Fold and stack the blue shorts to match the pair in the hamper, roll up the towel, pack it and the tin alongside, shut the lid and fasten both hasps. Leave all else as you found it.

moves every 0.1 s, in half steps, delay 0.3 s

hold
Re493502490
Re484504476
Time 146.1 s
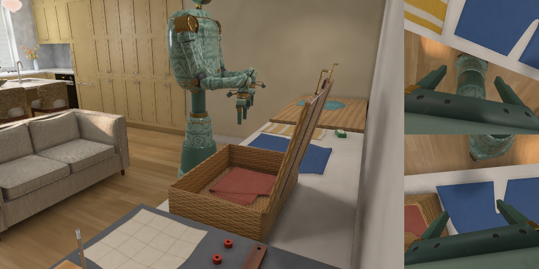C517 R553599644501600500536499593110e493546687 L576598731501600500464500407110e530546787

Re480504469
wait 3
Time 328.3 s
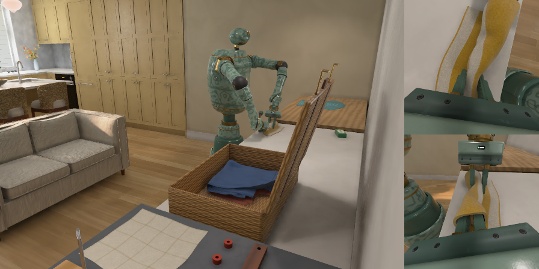C517 R609641757545538581589476462011e555555705 L624648773482593467412500548024e651539832

hold
hold
R500498500500500500514
hold
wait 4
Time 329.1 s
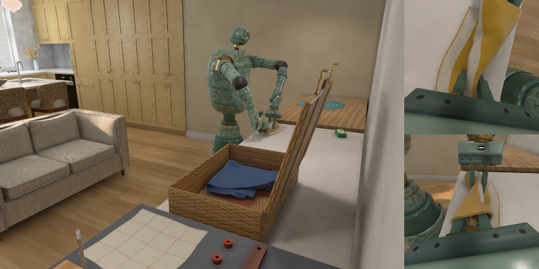C517 R609641757545538581589476462025e555555705 L624648773482593467412500548024e651539832

R497498498
R493498493
R492496487
R491494481
R489492477
R487492473
R486492472
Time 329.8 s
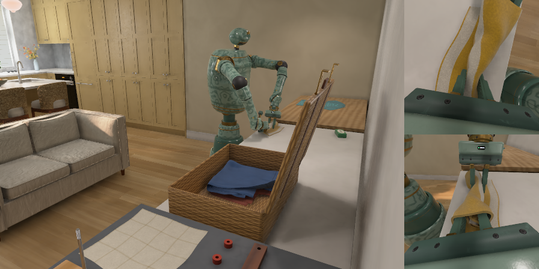C517 R608641755545538581589476462025e555554705 L624648773482593467412500548024e651539832

R484492471
R484492471e479496495 L500500500500500500497
R485492469e476498495 L500500500500500500508
R483492468
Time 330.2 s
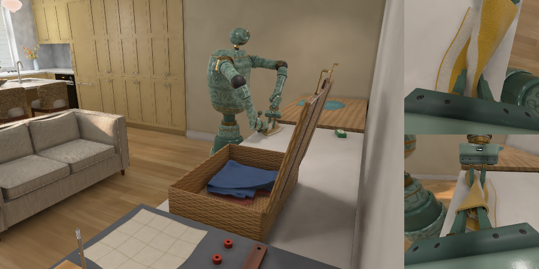C517 R606639750545538581589476462025e552552703 L624648773482593467412500548024e651539832

R482490470
R486490472e479498495
R486492475e481502496
R490496483e487502498
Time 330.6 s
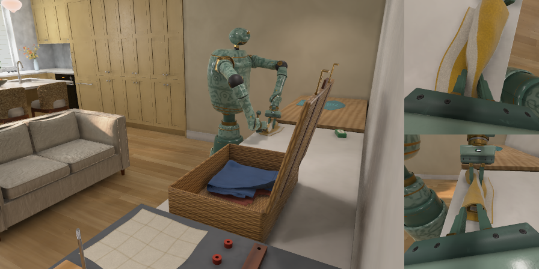C517 R603638743545538581589476462025e548551702 L624648773482593467412500548022e651539832

R496498492
hold
hold
L499500502500500500492
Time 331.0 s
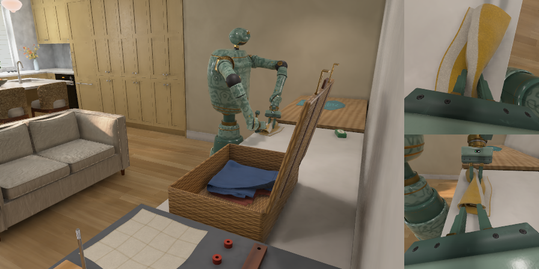C517 R600636738545538581589476462025e544550701 L624648773482593467412500548022e651539832

hold
hold
hold
hold
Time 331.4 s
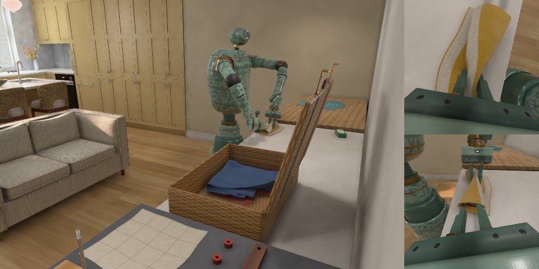C517 R600636738545538581589476462025e544551701 L624648773482593467412500548018e651539832

hold
L502494501502500504500
L499488502506500509500
L496484502509500514500
L496482502510500517500e526538543
L496484502510500520500e523548546
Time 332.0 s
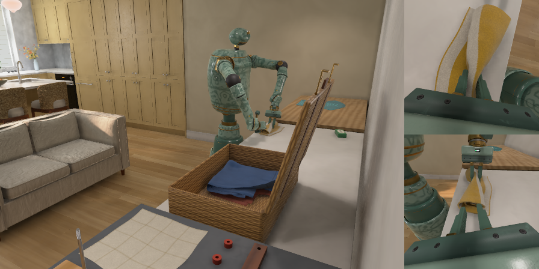C517 R600636738545538581589476462025e544551701 L624647773481593468412498548018e651539832

L498488503512500521500
L495494504512500524500
L493496503512500524500
L494498505512500524500
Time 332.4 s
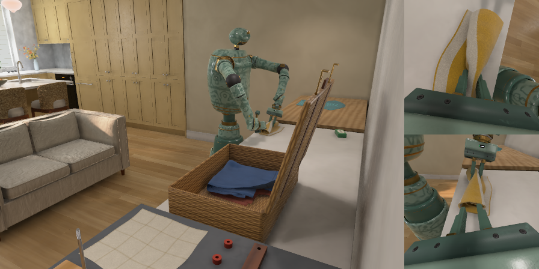C517 R600636738545538581589476462025e544550701 L623644774469592475413483547018e656546840

L495496504514500525500
L493496503514500525500
L493496503514500525500e480542498
L493496503512500524500
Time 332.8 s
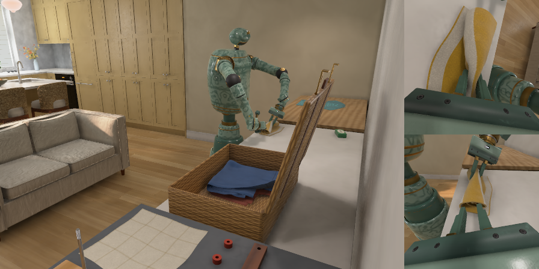C517 R600636738545538581589476462025e544551701 L622643774453587483418464545017e656554843

L496500505512500524500e471544492
L498502503514500522500
L496504502514500522500e456540478
L497504500510500520500
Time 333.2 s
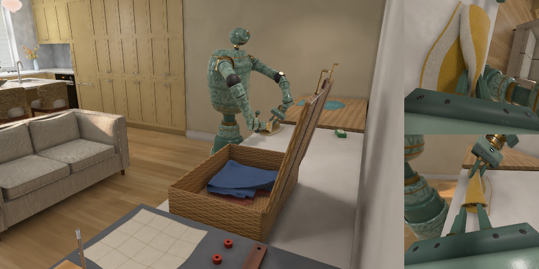C517 R600636738545538581589476462025e544551701 L621642775438578491426446541017e652562843

L500508500510500517500
L501506498509500514500
L496504502508500513500e419510439
L494502505504500508500e442504458
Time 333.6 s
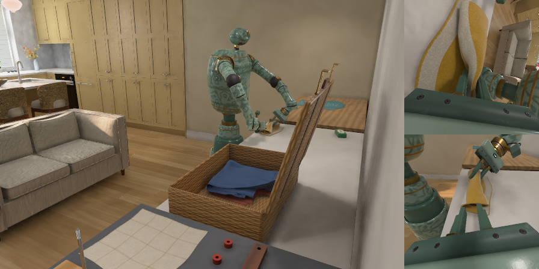C517 R600636738545538581589476462025e544551701 L621643775427568497436432535017e644570838

hold
hold
hold
hold
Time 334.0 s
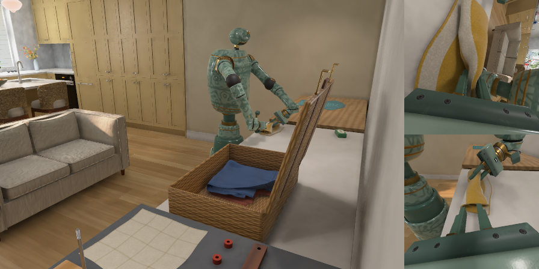C517 R600636738545538581589476462025e544550701 L620644775422562500441426533017e630573828

hold
R512494501496498492500
R524490500489496485503 L499498502502500501503
R532488501484496481500
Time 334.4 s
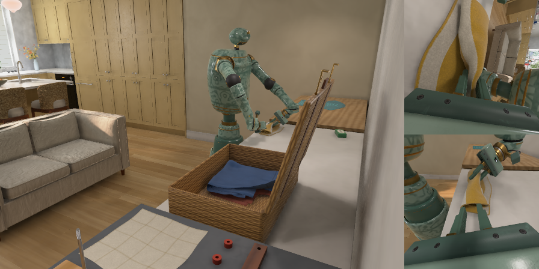C517 R600636738545538581589476462025e544551701 L620644775422562500441426533017e630572827

R534486500484496481504
R536484501482494480500 L500498500500500500500
R539484501481494479500 L500498500500500500506
R539482501479496478500
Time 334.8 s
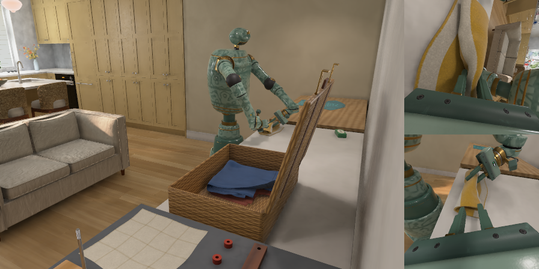C517 R605635738547540579587464466030e545550701 L620644775422562500441426532021e629572827

R540480502478496476504 L500498500500500500504
R540480502478494476500
R540478502478494476500 L500496500500500500504
R543476502476494475500 L500496500
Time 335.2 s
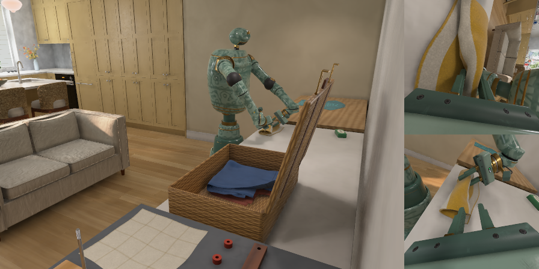C517 R613631738551542575581447476034e545548701 L620644775422562500441426532031e629572827

R540476502475492477504 L500496500
R539476504473492476500 L503496500e520506520
R541476505473492476503 L508494499498500496504e535510533
R541474505473492476500 L514490498497500493500e535506533
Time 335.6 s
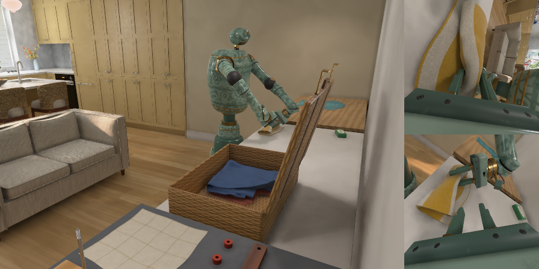C517 R622627739555545570570430490038e546546701 L620643775422562500441426532035e629572827

R538474505472492477500 L514486498497500493500e529498528
R535474506470492476500 L516484499496500495500e528496526
R534474507471492479505 L517482500496500495504e527494524
R532478511470490481500 L519480501495500494500e528496526
